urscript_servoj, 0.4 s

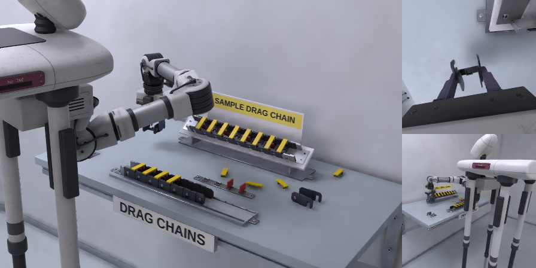R joints 27 104 -87 104 -76 89 56, 681 221 934, 2 1 -100, 37 -93 0, 53. Torso joints 580. Base. Camera -524 -1319 1674, 63 68 -37, 74 -67 4
servoj([0.4669, 1.8152, -1.5123, 1.8166, -1.3333, 1.5560, 0.9808])
rq_move(132)
set_torso([0.580])
set_base([0.000, 0.000, 0.0000])

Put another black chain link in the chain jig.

servoj([0.8140, 1.7648, -1.4125, 2.1135, -1.3234, 1.6022, 0.5538])
rq_move(157)
set_base([0.000, 0.000, 0.0001])
